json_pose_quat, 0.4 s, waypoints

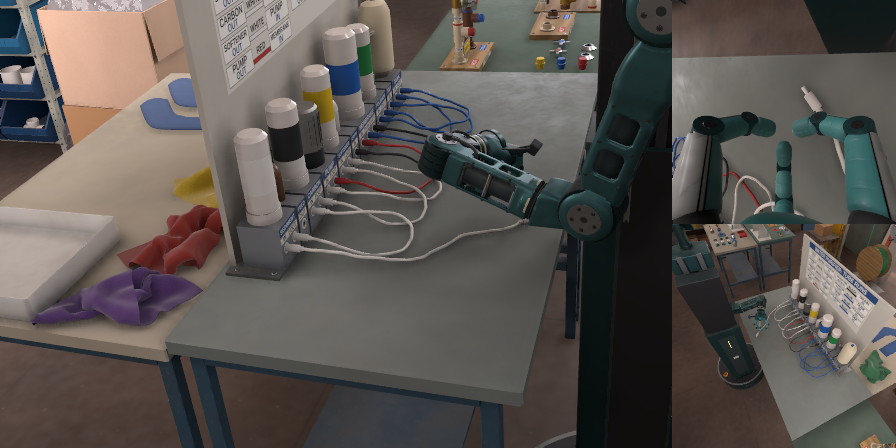R -161 -261 60, -51 25 -82, 74 -36 -57, 22, tips 0 -19 137, 17 10 136, -17 10 136. Base. Camera 1254 10 850, -79 -36 -50, -35 93 -12
{"arm": {"position": [-0.161, -0.261, 0.060], "rotation": [0.253, -0.810, -0.504, 0.157], "gripper": 0.022, "thumb": [0.000, -0.019, 0.137], "index": [0.017, 0.010, 0.136], "middle": [-0.017, 0.010, 0.136]}, "base": [0.000, 0.000, 0.000]}

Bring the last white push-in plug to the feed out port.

{"arm": {"position": [-0.161, -0.262, 0.060], "rotation": [0.251, -0.811, -0.504, 0.157], "middle": [-0.017, 0.009, 0.136]}, "base": [0.042, 0.000, 0.000]}
